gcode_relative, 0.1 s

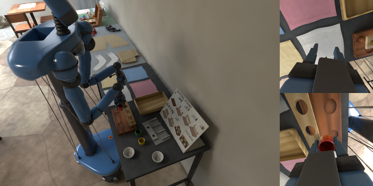R 292 2 956, 0 -1 -100, -95 -31 1, 49. L 294 282 962, 14 -4 -99, -14 -99 2, 55. Base. Camera 481 -965 2015, -1 73 -68, 100 -1 -3

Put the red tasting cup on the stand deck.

T1 G91 G1 X9.0 Y10.4 Z0.2 A0.0 B0.0 C0.0 S43.5
